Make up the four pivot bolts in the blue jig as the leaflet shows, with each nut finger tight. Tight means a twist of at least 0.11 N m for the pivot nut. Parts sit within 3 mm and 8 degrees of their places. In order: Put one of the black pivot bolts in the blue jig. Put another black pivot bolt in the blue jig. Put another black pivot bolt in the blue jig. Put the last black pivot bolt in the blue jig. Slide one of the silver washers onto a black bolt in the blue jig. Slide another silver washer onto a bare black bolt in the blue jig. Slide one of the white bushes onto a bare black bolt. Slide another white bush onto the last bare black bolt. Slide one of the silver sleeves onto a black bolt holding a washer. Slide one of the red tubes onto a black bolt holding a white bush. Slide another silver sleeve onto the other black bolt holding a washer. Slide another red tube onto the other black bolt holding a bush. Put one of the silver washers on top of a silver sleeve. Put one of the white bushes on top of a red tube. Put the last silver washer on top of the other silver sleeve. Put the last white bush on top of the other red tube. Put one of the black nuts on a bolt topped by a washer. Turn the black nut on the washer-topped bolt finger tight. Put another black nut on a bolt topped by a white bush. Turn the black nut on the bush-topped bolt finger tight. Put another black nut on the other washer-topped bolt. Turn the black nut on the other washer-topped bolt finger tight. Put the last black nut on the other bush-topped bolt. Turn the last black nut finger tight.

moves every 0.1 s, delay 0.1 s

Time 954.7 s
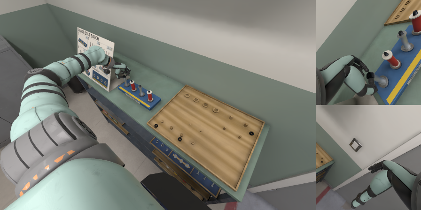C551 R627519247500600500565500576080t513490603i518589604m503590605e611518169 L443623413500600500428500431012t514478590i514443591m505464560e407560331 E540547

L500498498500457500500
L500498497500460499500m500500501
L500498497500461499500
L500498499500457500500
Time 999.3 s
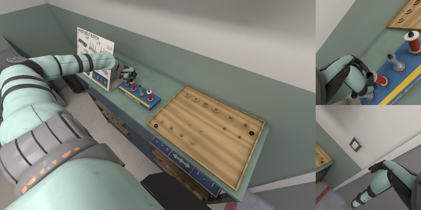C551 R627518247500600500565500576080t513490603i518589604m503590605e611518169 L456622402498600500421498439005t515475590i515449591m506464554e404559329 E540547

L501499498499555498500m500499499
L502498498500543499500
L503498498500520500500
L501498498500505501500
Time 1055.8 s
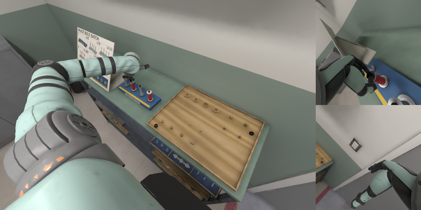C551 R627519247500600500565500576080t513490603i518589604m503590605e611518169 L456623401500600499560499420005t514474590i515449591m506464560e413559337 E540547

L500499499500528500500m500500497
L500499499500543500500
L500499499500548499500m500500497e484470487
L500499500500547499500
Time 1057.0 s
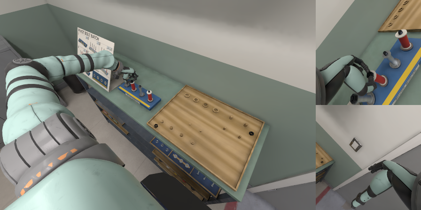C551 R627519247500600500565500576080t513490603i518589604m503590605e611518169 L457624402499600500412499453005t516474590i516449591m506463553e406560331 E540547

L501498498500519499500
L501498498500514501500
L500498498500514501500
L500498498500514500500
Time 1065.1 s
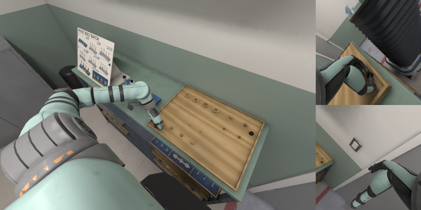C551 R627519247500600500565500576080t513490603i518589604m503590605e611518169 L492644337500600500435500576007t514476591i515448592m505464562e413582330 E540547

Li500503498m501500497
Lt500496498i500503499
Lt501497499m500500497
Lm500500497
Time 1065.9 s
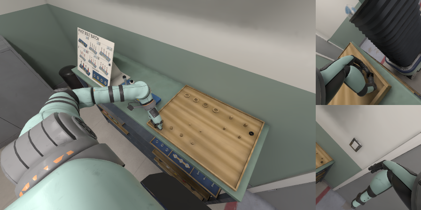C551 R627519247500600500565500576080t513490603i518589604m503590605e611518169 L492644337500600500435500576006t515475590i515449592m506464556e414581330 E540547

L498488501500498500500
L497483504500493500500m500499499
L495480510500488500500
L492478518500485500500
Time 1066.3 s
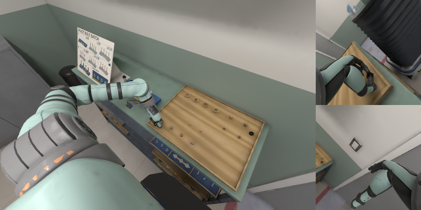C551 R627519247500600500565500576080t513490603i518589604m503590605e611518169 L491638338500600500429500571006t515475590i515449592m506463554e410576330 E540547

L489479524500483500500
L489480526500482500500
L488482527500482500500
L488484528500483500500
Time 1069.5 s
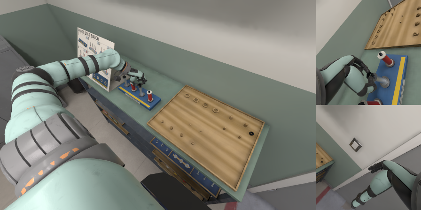C551 R627519247500600500565500576080t513490603i518589604m503590605e611518169 L470621390500600500405500470006t515475590i515449592m506463554e404559329 E540547

hold
hold
hold
L500499499500519500500
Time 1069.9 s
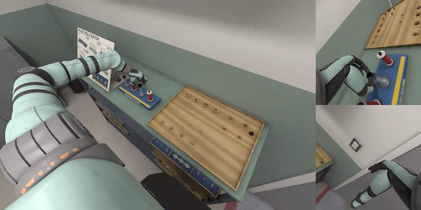C551 R627519247500600500565500576080t513490603i518589604m503590605e611518169 L470622390500600500405500470006t515475590i515449592m506463554e404559329 E540547

L500499499500539500500
L500499499500545500500
L501499499500546500500
L501499498500546500500
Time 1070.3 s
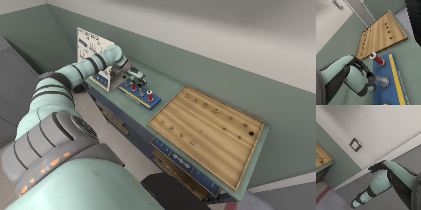C551 R627519247500600500565500576080t513490603i518589604m503590605e611518169 L470622390501600500406500533006t515475590i515449592m506463554e416569336 E540547

L501498498500542501500
L500498499500526501500
hold
L499498498500502501500
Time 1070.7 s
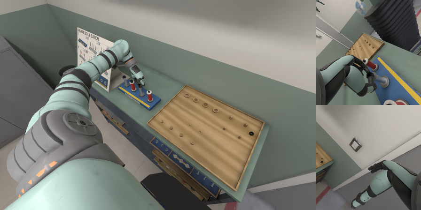C551 R627519247500600500565500576080t513490603i518589604m503590605e611518169 L470622390500600500426500567006t515475590i515449592m506463554e426571342 E540547

hold
hold
Lt500498500
Lt500499500i500501499
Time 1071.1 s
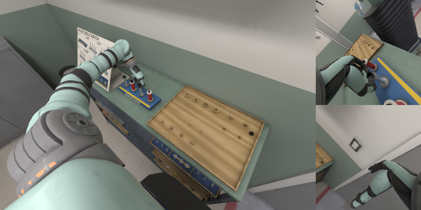C551 R627519247500600500565500576080t513490603i518589604m503590605e611518169 L470622390500600500427500568006t515475590i515449592m506463554e427570342 E540547

Lt500501500i500499500
Lt500501500i500498500
Lt500502500i500498500
Lt500503500i500498500
Lt500504500i500497500
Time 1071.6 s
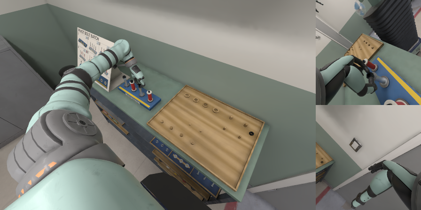C551 R627519247500600500565500576080t513490603i518589604m503590605e611518169 L470622390500600500427500568010t515477590i515446592m506463554e427570342 E540547

Lt500501500
Li499497500m500501503
Lt499499500m500500505
L500499499500496500500m500501506
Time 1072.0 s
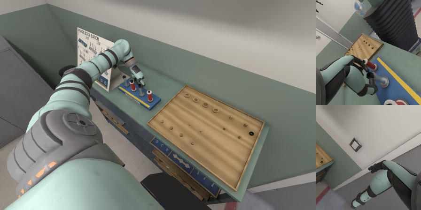C551 R627519247500600500565500576080t513490603i518589604m503590605e611518169 L470622390500600500427500568012t515478590i515443592m506464557e427570342 E540547

L500499499500477500500m500500505
L499498500500456500500
L498498500501447500500m500500502e456486475
L498498499501446499500
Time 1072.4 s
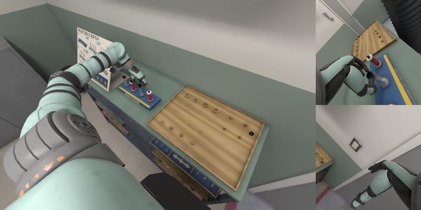C551 R627519247500600500565500576080t513490603i518589604m503590605e611518169 L470622390498600499402499518012t514478590i514443592m506464561e413568335 E540547

L499498500501445499500
L500498500501446499500
L500498499501453499500
L500498498501460499500
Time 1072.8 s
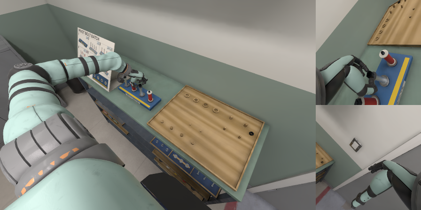C551 R627519248500600500565500576080t513490603i518589604m503590605e611518169 L470622391498600499418498443012t514478590i514443592m506464562e404552329 E540547

L501498498500462499500
L500498498500459499500e500509499
L498498499501456500500
L498497501502469500500
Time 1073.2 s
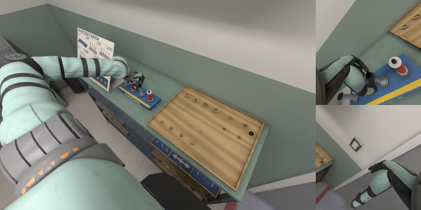C551 R627519247500600500565500576080t513490603i518589604m503590605e611518169 L469622390500600498467498405012t514478590i514443592m506464562e404551329 E540547

L500497501502488500500
L500498499501497500500
hold
hold
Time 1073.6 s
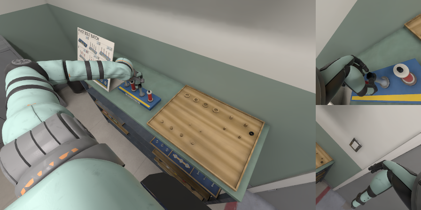C551 R627519247500600500565500576080t513490603i518589604m503590605e611518169 L470622390500600500478500402012t514478590i514443592m506464562e404553330 E540547

Lt500498500i500502499
Lt501495500i501506499
hold
Li500505500
Lt500503500i500501500
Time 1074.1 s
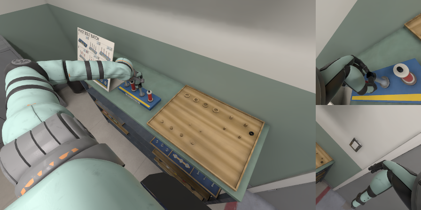C551 R627519247500600500565500576080t513490603i518589604m503590605e611518169 L470622390500600500478500402006t515474591i515447592m506464562e404553330 E540547

Lt499500499i500502499
Lt500497498i501504498m500500498
Lt500494497i501506497m500500497
L500498499500501500500
L500499499499516500500t501494498i501506498m500500497
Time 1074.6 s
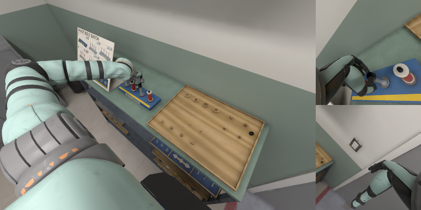C551 R627519247500600500565500576080t513490603i518589604m503590605e611518169 L470622390500600500478500403006t514475590i515449591m506464560e404553330 E540547

L500499498499534500500m500500497
L500499498500542500500
L499499500500541500500t500493498i501507497m500500497
L500499502501538499500e499518500
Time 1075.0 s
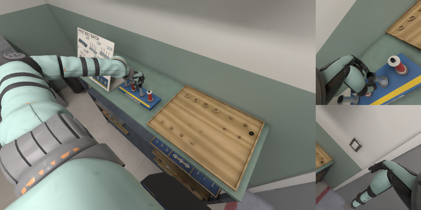C551 R627519247500600500565500576080t513490603i518589604m503590605e611518170 L470622390499600499434498425006t515475590i515449591m506464557e404547330 E540547

L500499501500541499500e499542498
L499499499500548499500m500499498
L500499498500553499500
L502499498499554500500
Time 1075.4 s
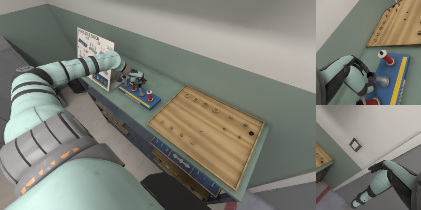C551 R627519247500600500565500576080t513490603i518589604m503590605e611518169 L470622390500600500401500483006t515475590i515449591m506463554e408565331 E540547

L502499498499555500500
L501499498500555500500
L500498498500542501500
L500498499500520502500
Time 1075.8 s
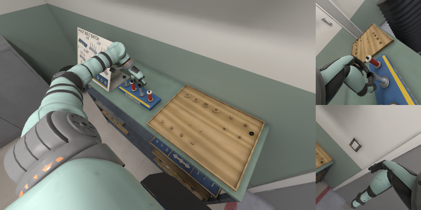C551 R627519247500600500565500576080t513490603i518589604m503590605e611518169 L470622390501600500420501560006t515474590i515449591m506463553e425571341 E540547

hold
hold
hold
L499499499500500500500t500496498i501504498
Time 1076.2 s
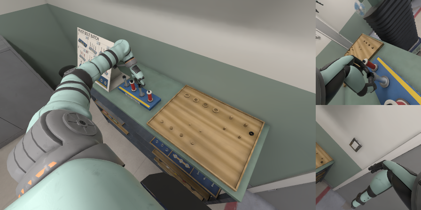C551 R627519247500600500565500576080t513490603i518589604m503590605e611518169 L470622390500600500427500568006t515475591i515449591m506463553e427571342 E540547

Lt500499500i500501500
Lt500501500i500499500
Lt500502500i500498500
Lt500503500i500498499
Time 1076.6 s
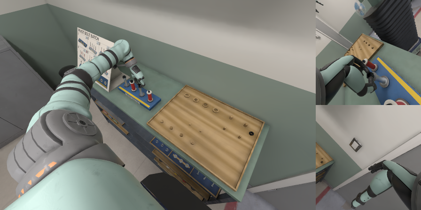C551 R627519247500600500565500576080t513490603i518589604m503590605e611518169 L470622390500600500427500568007t515475591i515448592m506463553e427571342 E540547

Lt500503500i500497500
L500498499i500497500
hold
L500498499500489500500i500498500m500501503
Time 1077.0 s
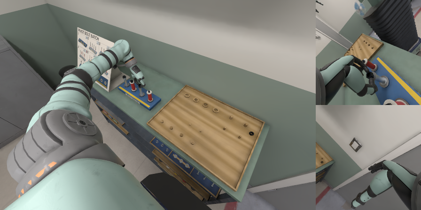C551 R627519247500600500565500576080t513490603i518589604m503590605e611518169 L470622390500600500427500568012t515478591i515445591m506463553e427571342 E540547

L500499499500467500500m500500505
L499499499500452500500i499499500m500501506
L498498499501447500500m500500505
L498497500501445499500m500500504e462475477
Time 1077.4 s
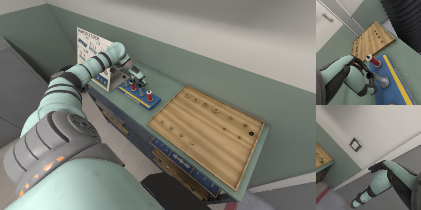C551 R627519247500600500565500576080t513490603i518589604m503590605e611518169 L470622390498600499402499521012t515479591i514443591m506464559e411568333 E540547

L499498500501445499500
L500499500501449500500
L500498499501455499500
L500498498501460498500
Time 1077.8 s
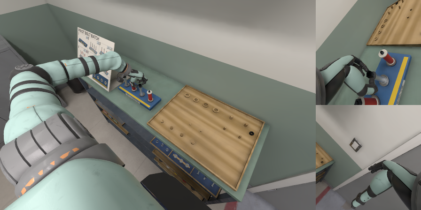C551 R627519247500600500565500576080t513490603i518589604m503590605e611518170 L470622391498600499417498444013t515479591i514443591m506463562e404550329 E540547

L500499497500460499500e498499499
L499498498500456500500e499522499
L498497500502460500500
L499496501502478500500
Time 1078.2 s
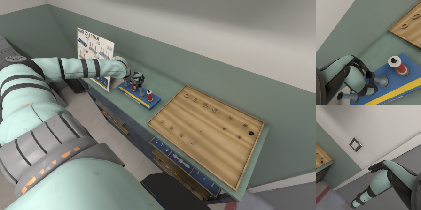C551 R627519248500600500565500576080t513490603i518589604m503590605e611518169 L470623390500600498466498406013t515479591i514443591m506463562e404555329 E540547

L500499500501494500500
hold
hold
Lt500495500i501504500
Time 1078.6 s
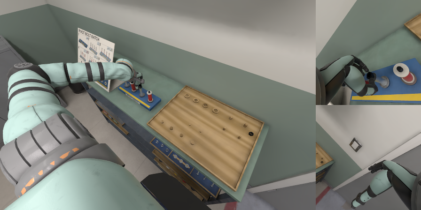C551 R627519248500600500565500576080t513490603i518589604m503590605e611518169 L470623390500600500478500403013t515479591i514443591m506463562e404556329 E540547

Li501505500
L499498499
Lt500497500i500505500
Lt500502500i500501500
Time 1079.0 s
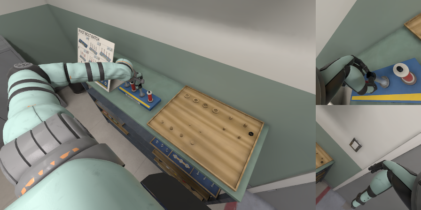C551 R627519248500600500565500576080t513490603i518589604m503590605e611518169 L470622390500600500478500403007t515475591i515447592m506463562e404556329 E540547

Lt500499498i500503498
Lt500496497i501505497m500500497
Lt500494497
L500498499500507500500t500494498i501506498
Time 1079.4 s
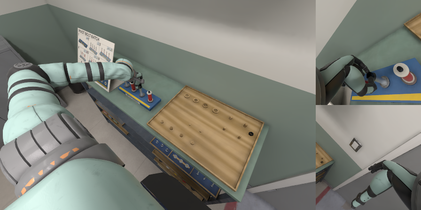C551 R627519248500600500565500576080t513490603i518589604m503590605e611518169 L470623390500600500478500403006t515475590i515449591m506463560e404556329 E540547

L500499498499526500500t501493498m500500497
L500499498499541500500i501506498
L499498499500543500500m500500497
L499498501501541499500t500493497m500500497e498513498
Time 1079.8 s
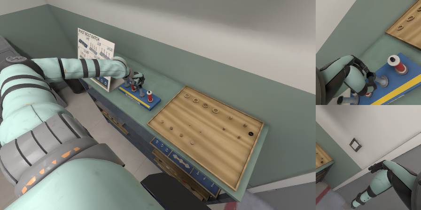C551 R627519248500600500565500576080t513490603i518589604m503590605e611518169 L470623390499600499432498426006t515475590i515449591m506463557e404549329 E540547

L500499501500542499500
L500499499500548500500
L501498498500553499500i501507497m500499498
L501498498499555499500
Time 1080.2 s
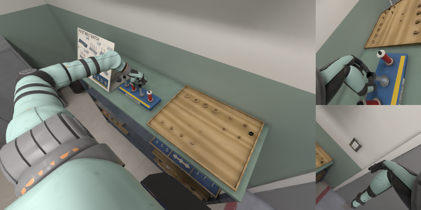C551 R627519248500600500565500576080t513490603i518589604m503590605e611518169 L470622390500600500401500489006t515474590i515449592m506463554e407565331 E540547

L501499498499555500500
L501499498500555500500
L500498498500546501500
L500498499500524502500
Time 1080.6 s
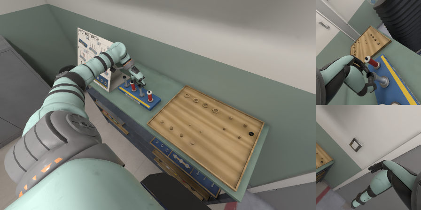C551 R627519248500600500565500576080t513490603i518589604m503590605e611518169 L470622390501600500422501563006t515474590i515449592m506462553e425571341 E540547

L500498499500507501500
hold
hold
L499498499500500501500t500496498i501505498
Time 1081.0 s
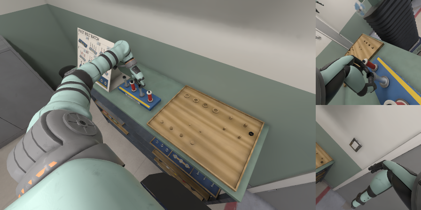C551 R627519247500600500565500576080t513490603i518589604m503590605e611518169 L470622390501600500427501568006t515474590i515449592m506462553e427571342 E540547

Lt500499500i500501500
Lt500501500i500499500
Lt500502500i500498500
Lt500502500i500498500
Lt500503500i500497500
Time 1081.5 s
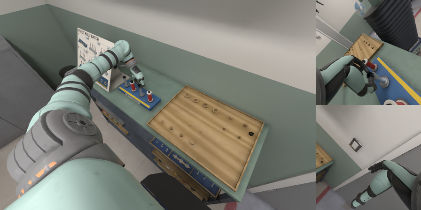C551 R627519247500600500565500576080t513490603i518589604m503590605e611518169 L470622390500600500427500568009t515476591i515447592m506462553e427571342 E540547

hold
Lt500501500
Li500498500m500501503
Lm500500505
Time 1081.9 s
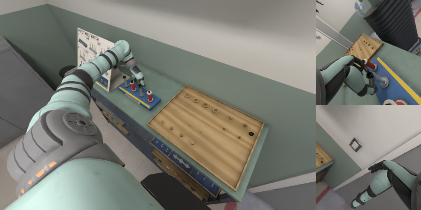C551 R627519247500600500565500576080t513490603i518589604m503590605e611518169 L470622390500600500427500568012t515478591i515445592m506463553e427571342 E540547

L500498499500493500500m500500505
L500499499500472500500m499500505
L499499499500454500500m499500504
L498498499501447500500m500501504
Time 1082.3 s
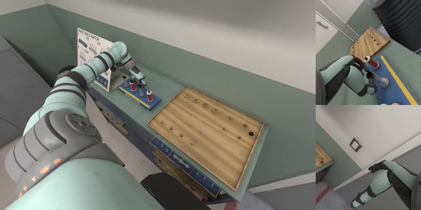C551 R627519247500600500565500576080t513490603i518589604m503590605e611518169 L470623390499600499406499535012t515478591i515443592m505463560e417570337 E540547

L498497499501445500500i499500500
L499498500501445499500
L500499500501448499500
L500499499501454499500
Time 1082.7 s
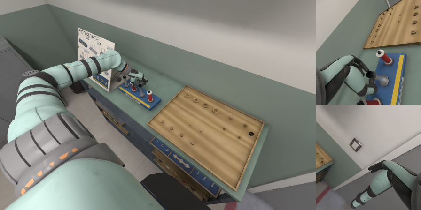C551 R627519248500600500565500576080t513490603i518589604m503590605e611518169 L470623391498600499411498454012t515478591i514443592m506464562e404558329 E540547

L500498498501458499500
L501498497500458499500e499493499
L500498498500455499500
L498498500501459499500
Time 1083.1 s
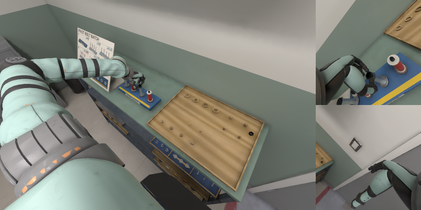C551 R627519248500600500565500576080t513490603i518589604m503590605e611518169 L470622390499600498459498409012t515478591i514443592m506464562e403553329 E540547

L499497501502477500500
L500498500
hold
hold
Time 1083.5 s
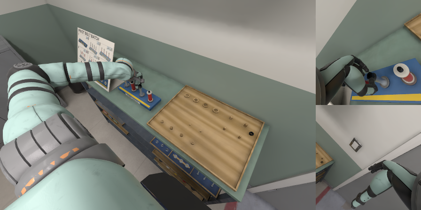C551 R627519247500600500565500576080t513490603i518589604m503590605e611518169 L470622390500600500478500403012t515478591i514443592m506464562e404556329 E540547

Lt500495500i501505500
hold
Li501506500
Lt500499500i501506500
Lt500501499i500502498
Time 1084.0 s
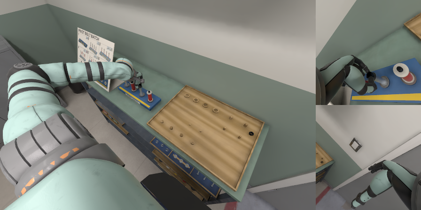C551 R627519247500600500565500576080t513490603i518589604m503590605e611518169 L470622390500600500478500403006t515475591i515448593m506464562e404556329 E540547

Lt500497498i500504497m500500498
Lt501493496i501505496m500500497
hold
L499498499500507500500t500493497i501506497m500500497
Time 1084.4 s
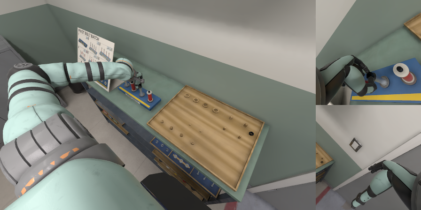C551 R627519247500600500565500576080t513490603i518589604m503590605e611518169 L470622390500600500478500403006t515475590i515449591m506464560e404556329 E540547

L500499498499526500500m500500497e495489496
L500499498499541500500
L500498499500544499500m500500497
L500498501501542499500e499515499
